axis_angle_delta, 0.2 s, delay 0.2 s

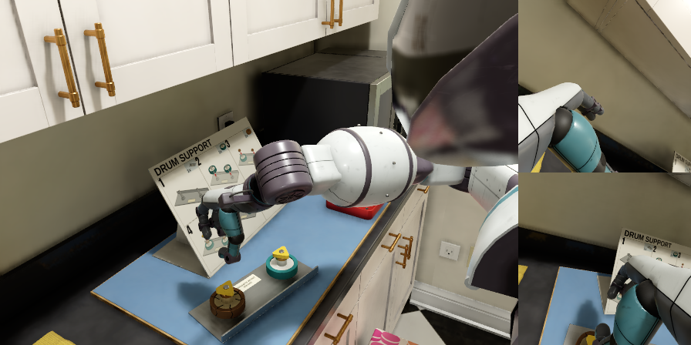R 606 -287 1100, 18 15 -97, 91 -40 11, 28, tips 24 25 133, 24 92 135, 8 54 92. L 661 119 1156, 31 -93 -22, -94 -25 -25, 119, tips 21 13 152, 30 -130 154, 6 -130 154. Camera 147 220 1591, 51 -74 -44, -84 -55 -4

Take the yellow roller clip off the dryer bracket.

right position: -2.0 -1.6 -3.5; rotation: -0.64 0.66 0.40 9.1; gripper: 2.9; thumb: 0.0 -0.1 0.0; index: 0.0 0.0 0.0; middle: -0.1 0.0 0.0
left position: 0.0 0.0 -0.1
